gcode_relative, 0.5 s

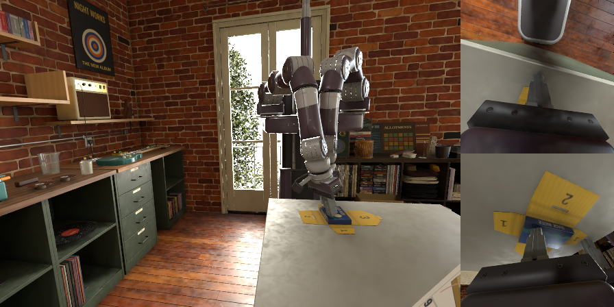R 461 -42 894, -14 31 -94, -89 -45 -2, 0. L 307 -16 873, -8 0 -100, 6 100 0, 0. Base. Camera 1190 -309 1211, -98 -7 -16, -7 100 -4

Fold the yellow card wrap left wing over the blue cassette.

T1 G91 G1 X0.5 Y0.0 Z-0.3 A0.0 B0.0 C0.0 S0.1
T2 G91 G1 X-3.2 Y1.1 Z6.6
